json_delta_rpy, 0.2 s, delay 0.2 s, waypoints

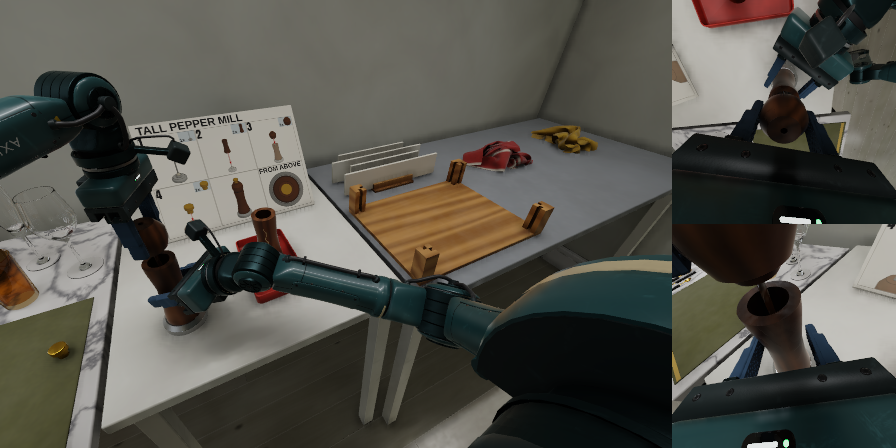R 571 5 95, 65 62 -44, 69 -72 0, 58. L 570 2 208, -1 1 -100, -90 44 1, 57. Base. Camera 102 -48 511, 67 -44 -60, -55 -83 0

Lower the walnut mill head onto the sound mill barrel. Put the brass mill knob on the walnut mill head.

{"right": {"position": {"x": -0.3, "y": 0.0, "z": 0.9}, "rotation": {"roll": -0.1, "pitch": 0.2, "yaw": 0.0}}, "left": {"position": {"x": -1.1, "y": 0.2, "z": -23.1}, "grip": 0.43}, "base": {"forward": 0.3, "left": -0.4, "turn_left": 0.0}}
